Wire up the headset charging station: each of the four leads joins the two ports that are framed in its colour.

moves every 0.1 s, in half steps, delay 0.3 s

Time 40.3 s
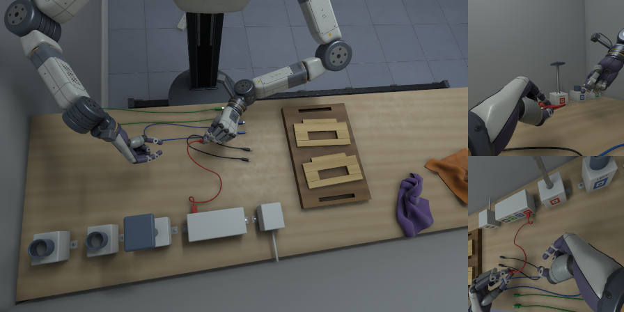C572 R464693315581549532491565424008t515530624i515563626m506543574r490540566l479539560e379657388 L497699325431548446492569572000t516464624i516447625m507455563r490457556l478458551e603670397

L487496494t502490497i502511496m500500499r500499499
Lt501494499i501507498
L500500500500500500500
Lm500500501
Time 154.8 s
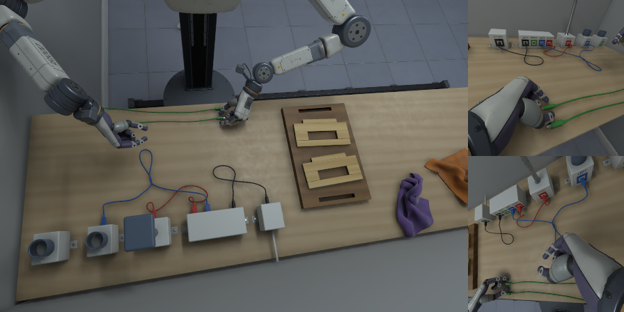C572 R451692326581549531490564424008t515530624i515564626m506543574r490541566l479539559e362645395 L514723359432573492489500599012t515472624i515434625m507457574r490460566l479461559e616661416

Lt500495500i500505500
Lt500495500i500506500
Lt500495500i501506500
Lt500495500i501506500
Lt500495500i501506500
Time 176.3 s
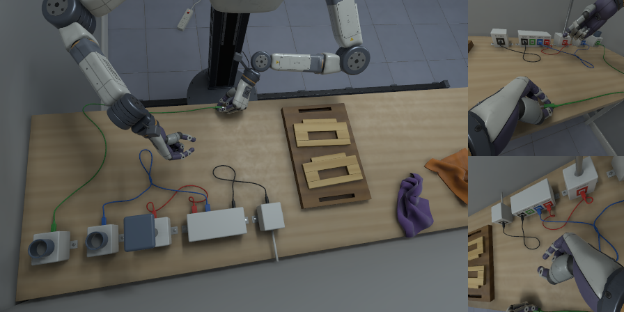C572 R488692318581549531490564424008t515530624i515563625m507543574r490541566l478539560e404650392 L512718367432573491489502599000t515462624i517444626m506456567r491460559l479460554e625674398

L510462404443514500500e512492502
R508500501 L510466406443514500500e507502507
R524500504 L510470404443514500500m500499499r500499499e502510511
R543502507 L510470406445514501500e494518511
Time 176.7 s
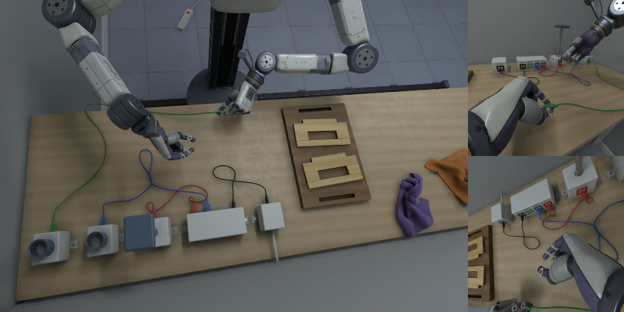C572 R488692318581549531490564424008t515530624i515563625m507543574r490541566l478539560e404650392 L513707355431569478495526596000t515462624i516444625m506456564r490459557l478458552e627670396

R561502509 L509472410447514501500e488524510
R563504509500498500500 L509478424455512500500e483526507
R550502507 L506486444467508500500e484518501
R528502505 L503492468480504501500
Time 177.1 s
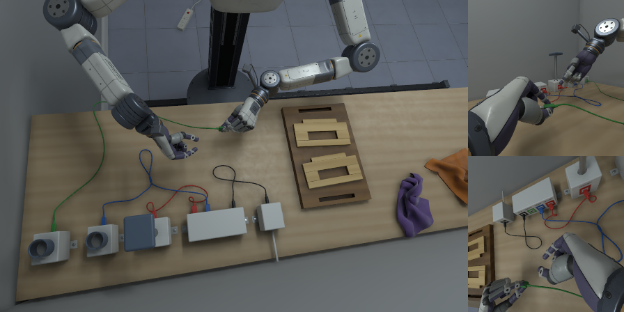C572 R493693319581549531490564424008t515530624i515563625m507543574r490541566l478539560e407652390 L515700334428556459504562578000t515462624i516444625m506454563r490458556l478458551e627671398

R511500504
hold
L500498500
hold
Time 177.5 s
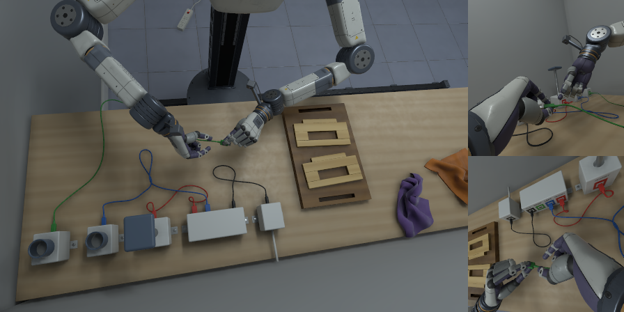C572 R501693320581549532491564424008t515530624i515563625m507543574r490541566l478539560e409653387 L516697324426548453508576565000t515462624i516444625m506454563r490458556l478458551e625674398

hold
hold
R508510503501504494500
R517520509502506488500
R526526515502506486500
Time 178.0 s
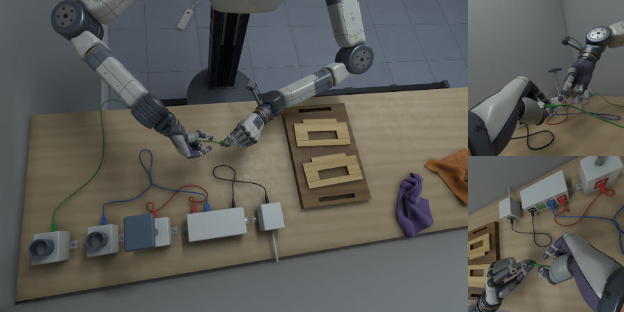C572 R501693321581549532491564424008t515530624i515563625m507543574r490541566l478539560e409653387 L516697324426547453508577564000t515462624i516444625m506454563r490458556l478458551e625674398

R530524513502504488500
R527518511501504492500
R519512507
R510506504
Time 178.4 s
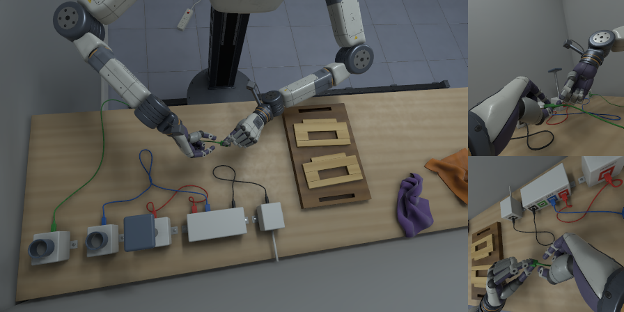C572 R506697323585543530493566425008t515530624i515563625m507543574r490541566l478539560e410657389 L516697324426547453508577564000t515462624i516444625m506454563r490458556l478458551e625674398

hold
hold
hold
hold
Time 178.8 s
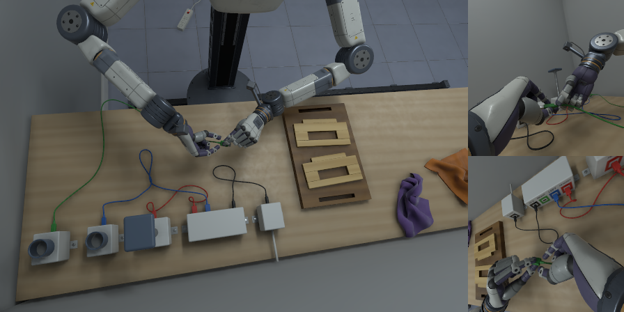C572 R508698323586541529493566425008t515530624i515563625m507543574r490541566l478539560e410658389 L516697324426547453508577564000t515462624i516444625m506454563r490458556l478458551e625674398

hold
R500498500
hold
hold
Lt503484495r500499500
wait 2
R502502500t500504500i500496500
R504502503
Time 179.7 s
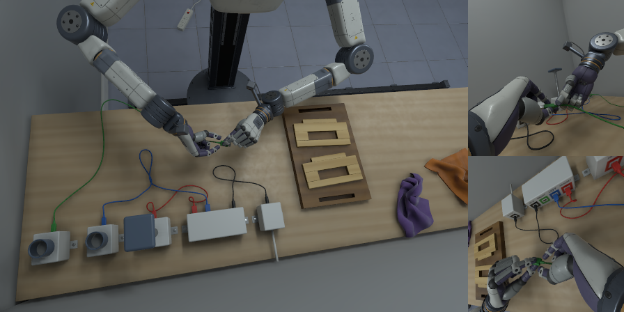C572 R508698323586541529493566425008t515530624i515563625m507543574r490541566l478539560e410658389 L516697324426547453508577564000t515463624i516444625m506454563r490457556l478458551e625674398

Ri500496500
Rt500504500i501496500
Ri500501500
Rt500503500i500501500
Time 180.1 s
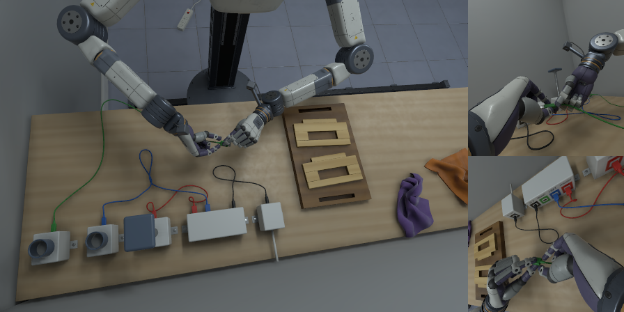C572 R509698324586541529493566425003t515533624i516560625m507543574r490541566l478539560e410658389 L516697324426547453508577564000t515462624i516444625m506454563r490457556l478458551e625674398

Rt500504500
Rt500502499i500495499
Rt500503499i501493499m500500497r500500497l501500498
Rt500503498i501493498
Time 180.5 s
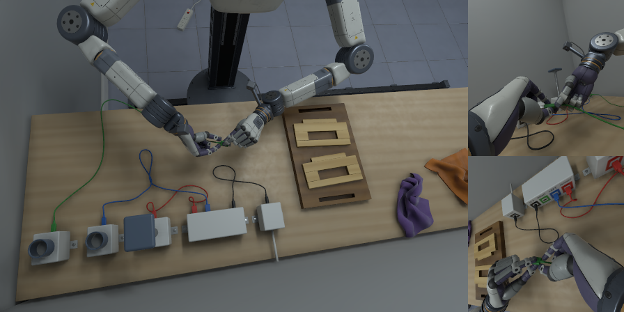C572 R509698324586541529493566425001t515536624i516561626m507543574r490541566l478539560e410658389 L516697324426547452508577564000t515463624i516444625m506454563r490457556l478458551e625674398

Rm500500497l501500497
Rm500500498r500500498
R500500500t500499500i500499500m500500499r500500499l501500500
R498500500t500495501i499504501m500500502r500500502l500500502
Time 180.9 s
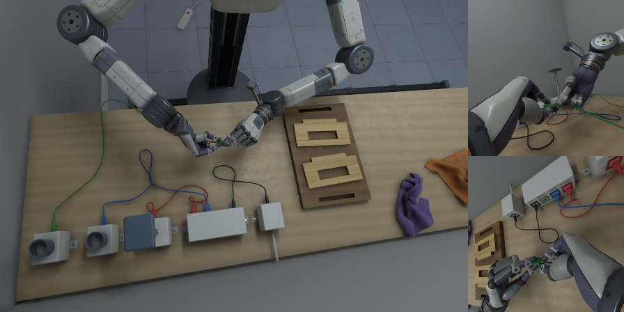C572 R509698324586541529493566425000t515538623i516556625m507544571r490541564l479539558e410658389 L516697324426547452508577564000t515462624i516444625m506454563r490457556l478458551e625674398

Rt500493501i499507501
R498498500i499507501
R492496497i499506501m500500502r500500502l500500501
R485492493i500502500l500500501
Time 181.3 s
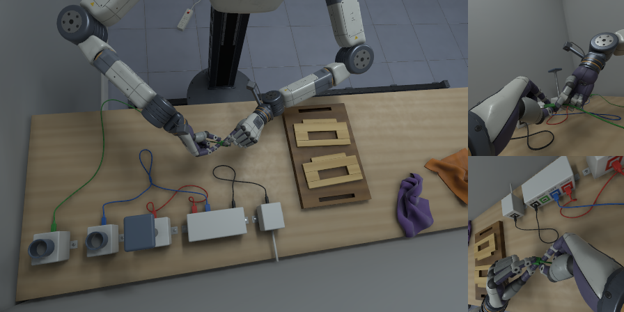C572 R508698324586541529493566425002t515534624i516559625m507544572r490540564l479539558e410658389 L516697324426547452508577564000t515462624i516444625m506454563r490457556l478458551e625674398

R473488489
R468484488
R469486491
R479490494
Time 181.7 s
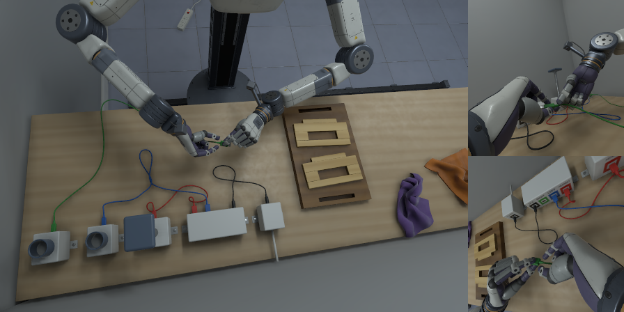C572 R506697323586541529493566425007t515531624i515563625m507544574r490540566l478539559e409657389 L516697324426547453508577564000t515462624i516444625m506454563r490457556l478458551e625674398

hold
hold
hold
R515508505502498502500
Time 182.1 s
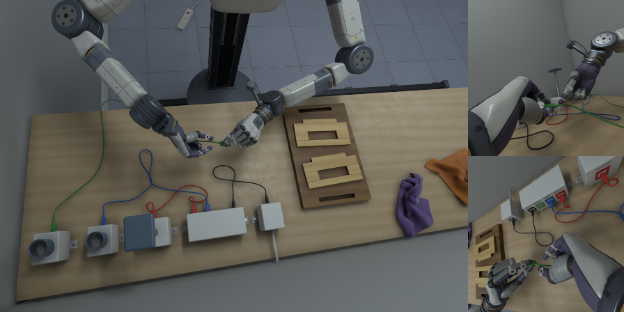C572 R502695321586541529493566425007t515531624i515563625m507544574r490540566l478539560e408656390 L516697324426547453508577564000t515462624i516444625m506454563r490457556l478458551e625674398

R531516511501496504500
R536518512
R529514509
R515508507
hold
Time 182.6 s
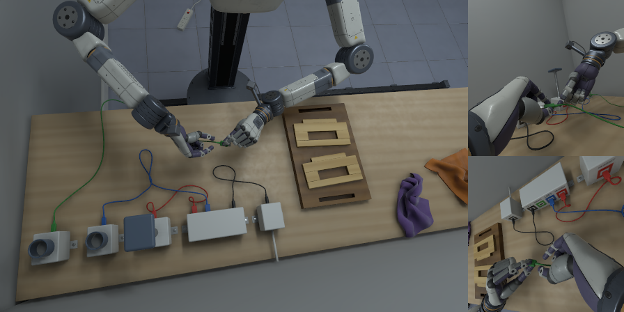C572 R504696322586542530493566425007t515531624i515563625m507544574r490540566l478539560e409656389 L516697324426547452508577564000t515462624i516444625m506454563r490457556l478458551e625674398

hold
hold
hold
R502500498t500504500i500495500
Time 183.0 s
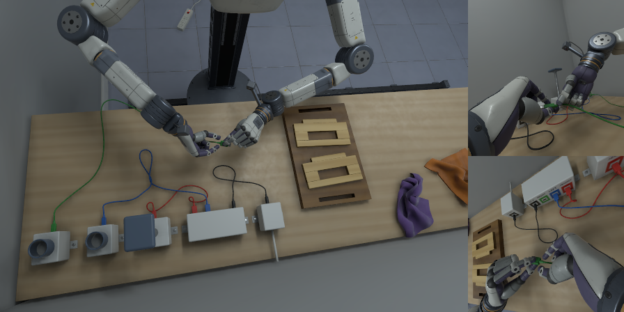C572 R508698324585543531493566425007t515531624i515563625m507544574r490540566l478539560e411658388 L516697324426547452508577564000t515462624i516444625m506454563r490457556l478458551e625674398

R504502499
Ri500495500
Rt500503500i501495500
Rt500503500i501495500
Rt500503500i501495500
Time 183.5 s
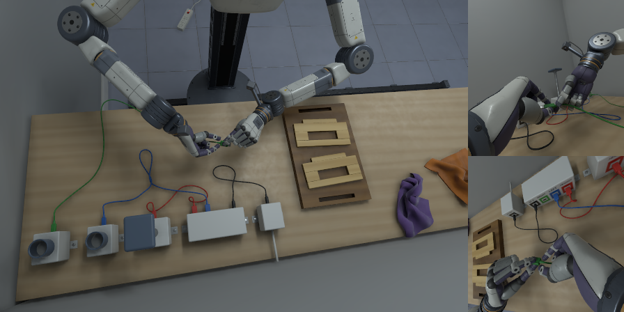C572 R508698324585543531493566425002t515534624i516559626m507544574r490540566l478539560e411658388 L516697324426547452508577564000t515462624i516444625m506454563r490457556l478458551e625674398

Rt500503500i501494499
Ri501494499 Lt504484494
hold
Rt500507498i501491497m500500498r500500498l501500499
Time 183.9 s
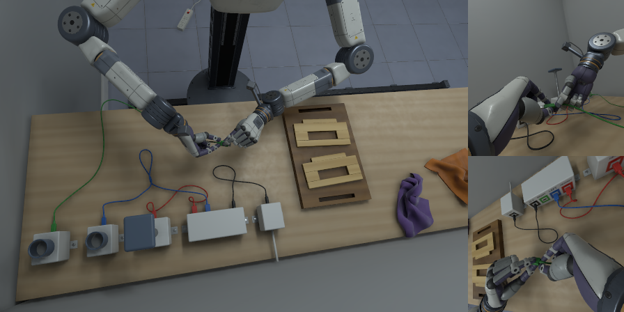C572 R508698323585543530493566425000t515537624i516555626m507544574r490540566l478539560e411658388 L516697324426547452508577564000t515462624i516444625m506454563r490457556l478458551e625674398

Rt501512496i502486495m500500497r500500497l501500497
Ri502487495m500500497 Lt501492497i501508497
Rt501510497i502489496m500500497r500500497 L500500500t499500500i500501500
Rm500500497r500500497l501501497 L507494505t500502500i500498500
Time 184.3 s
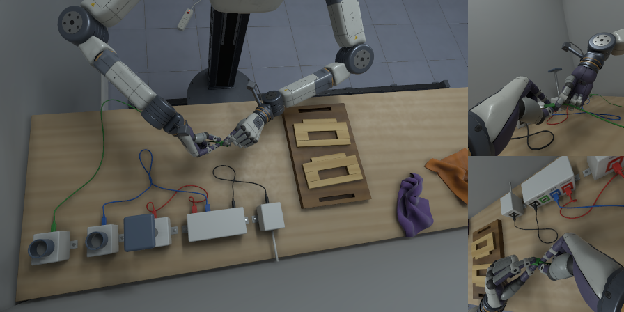C572 R508698323585543530493566425000t515537624i516553626m507544572r490540565l479539558e411658388 L516697324426547453508577564000t516462624i516444625m506454563r490457556l478458551e625674398

Rm500500497 L520488514t500504500i500496500
R500500498498504502500t501509497i502490496m500500497r500500497 L546482516502498500500t500509500i499492500m500500502r500501502l500501501
R501502494497512506500m500500497r500501497l500500498 L575478515508496503500i499491500m500502507r500500504l501502505e561474533
R502508486492524513500i501491497m500500497l500500498 L599484501515492507500i499494500m500501505r500501505l500502503e569468538
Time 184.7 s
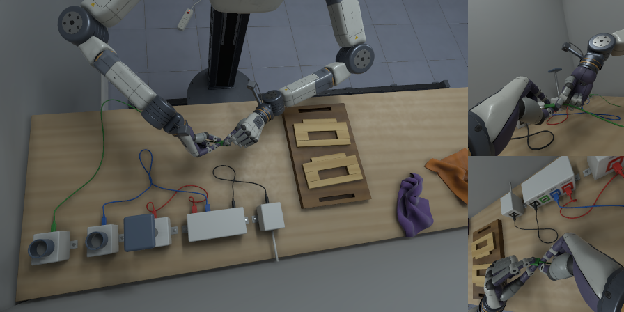C572 R508698324585543531493566426000t515538624i517553626m507544569r490540562l479540555e411658388 L517696324426547453508577564001t516464624i516442626m506454563r490457556l478458551e625674398

R504514478489536518500 L609496482523488510500t500502500i500498500m500501507r500501503l501502506e563468537
R505518472484546524500m500501497r500501498l500501498 L610512464528484513500m500500505r500503504e548484541
R505516468482552523500t501508498l500501499 L605520455530482513500m500501505e533504546
R505516468481554525500 L603524453530482513500m500500502r500502503l500500502e522518550
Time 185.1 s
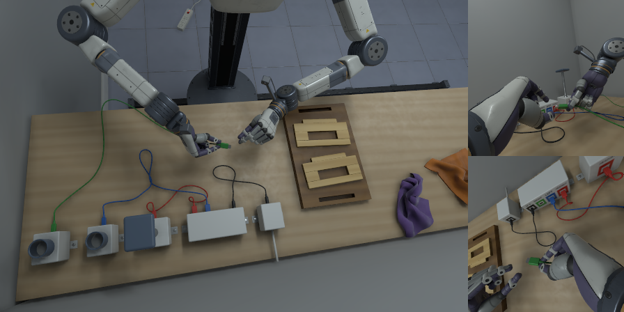C572 R508700321585550517479562424000t515538624i516553626m507544565r490541559l479540553e411658388 L534693325426549453502571570013t515472624i515434625m506456569r490458561l478460555e638668406

R507518469481556525500r500501499l500501500 L606524451530482513500m500500502r500500502l500500502e518518546
R507518469481556525500 L606524451530482513500e515510533
R509518469479556525500 L606524451530482513500r500499501e517498521
R507518469479556525500 L603522453530482513500r500500501e519480507
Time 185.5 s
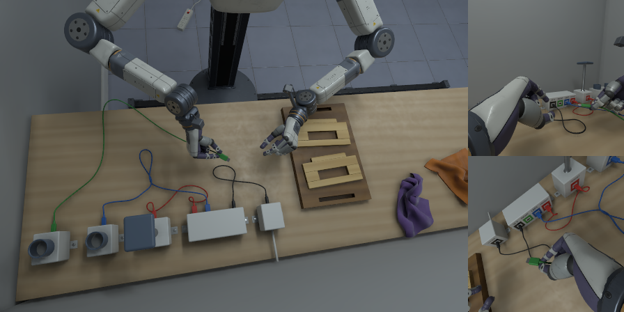C572 R509704314576563483445547431000t515538624i516553626m507545563r490542557l478541552e417662384 L554697317427551455488555582013t515473624i516434625m506457573r490461564l479461559e643670414

R509520469481556525500 L603522453530482513500r500500501
R510520467481556527500 L603520453529482511500
R512522466481556527500e619554480 L599522454529482511500
R513524462481556527500e631560492 L584518462523486508500
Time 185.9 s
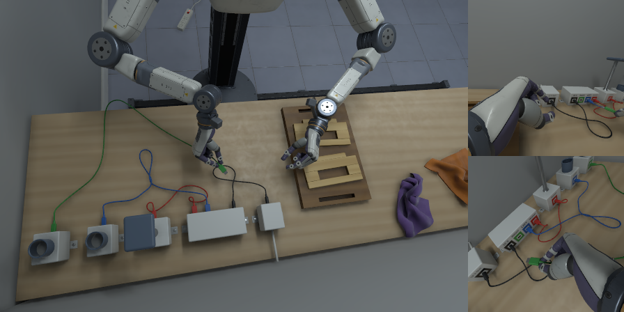C572 R509707307557568454421531448000t515538624i516553626m507545563r490543557l478542552e427669380 L571701309428553456475539589013t515473624i516434625m506456574r490460566l479461560e646669417

R513528460481558525500e644558502 L560514472517490507500
R515534450484550524500e640536498 L535508484510494504500
R515542436489540518500
R511542435494524513500
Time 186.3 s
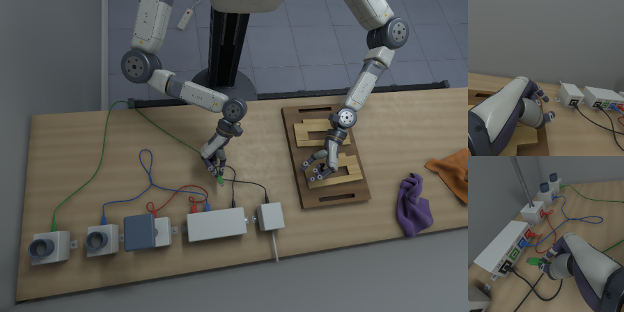C572 R511711298520567429402510481000t515538624i516553626m507545563r490543557l478542552e454681376 L590705301428555458464521591012t515473624i516434625m506456574r490460566l479461560e649659413

R507532446497512506500
R503520468
hold
hold
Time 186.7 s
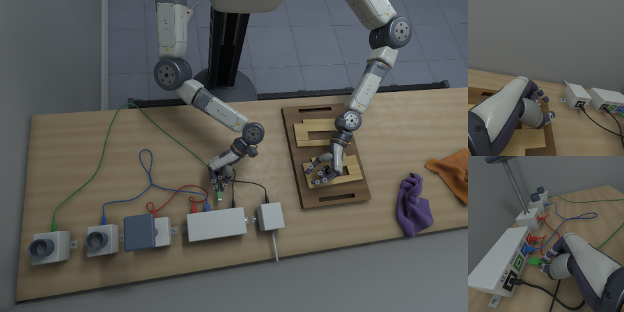C572 R512718287500563423400500500000t515538624i516553626m507545563r490543557l478542552e474681374 L592706299428556458462518591012t515473624i516434625m506456574r490460566l479461560e649658412

hold
R501502496500498500500
R501504494500496498500
R501504492500496498500
R501504494500496498500
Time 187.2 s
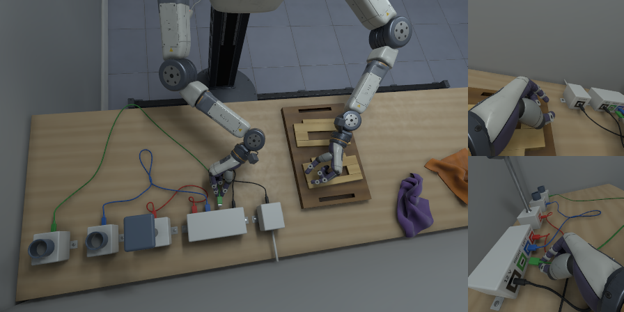C572 R512719285500564423400500500000t515538624i516553626m507545563r490543557l478542552e475681374 L592705300428556458462519591012t515473624i516434625m506456574r490460566l479461560e649658412

R501502492
R501500492
R502500490
R502500490
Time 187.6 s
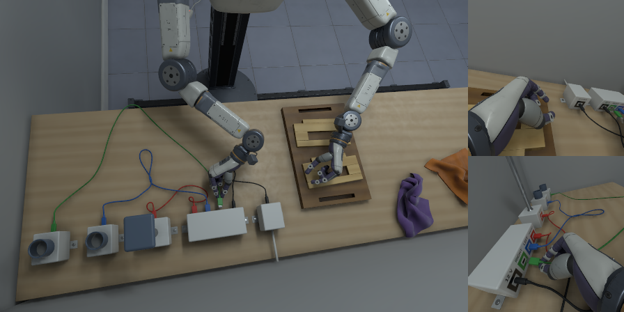C572 R513720284502564423400501498000t515538624i516553626m507545563r490543557l478542552e475680373 L592705300428556458462519591012t515473624i516434625m506456574r490460566l479461560e649658412

R501500492
R501498494
R501496494
R503494492
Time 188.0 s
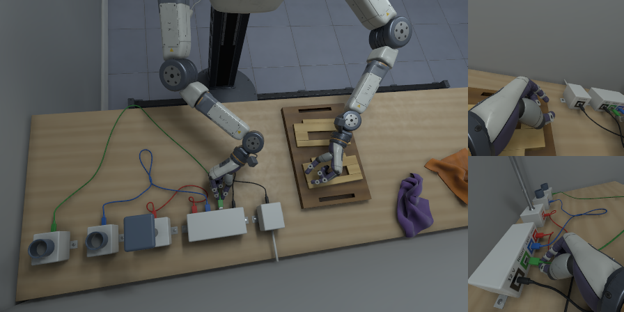C572 R513720282503564423400501497000t515538624i516553626m507545563r490543557l478542552e476680373 L592705300428556458462519591012t515473624i516434625m506456574r490460566l479461560e649658412

hold
hold
hold
R501500492
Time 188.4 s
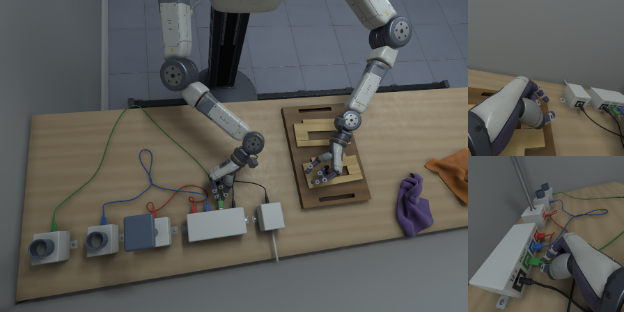C572 R513719282503564423400501497000t515538624i516553626m507545563r490543557l478542552e477679373 L592705300428556458462519591012t515473624i516434625m506456574r490460566l479461560e649658412

R504500489500498500500
R507500485
R507498483
R508498479
